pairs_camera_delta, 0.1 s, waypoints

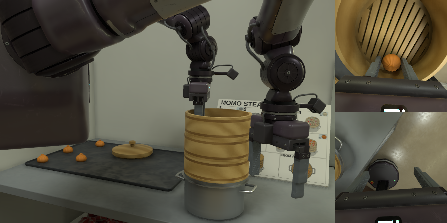R 209 133 599, -2 99 15, 38 14 -91, 110. L 87 38 850, -1 99 15, -20 14 -97, 49. Base. Camera 400, 1 -99 -15

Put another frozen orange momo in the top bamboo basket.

R: position x=+0 y=+0 z=+0 rotation rx=+0.0 ry=+0.0 rz=-0.1 | L: position x=+0 y=-22 z=-4 rotation rx=+0.0 ry=+0.0 rz=-0.1 grip=+1 | base forward=+0 left=+0 turn_left=+0.0
